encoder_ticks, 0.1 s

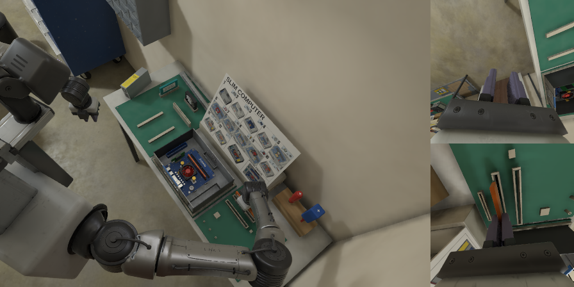R joints 81 71 -121 97 81 -52 -35, 419 -479 84, 0 0 -100, -91 42 0, 5. L joints 98 51 -124 127 77 -65 -73, 391 231 202, 0 -1 -100, 50 -87 1, 24. Torso joints 467. Base. Camera 46 -431 1254, 42 15 -90, 47 -88 8
2973,2855,676,3154,2964,1456,1654,5,3163,2631,643,3492,2923,1309,1215,24,467,0,0,2048

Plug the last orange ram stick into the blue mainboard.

3024,2875,707,3220,2965,1372,1686,0,3164,2632,643,3491,2924,1308,1213,24,467,0,0,2048
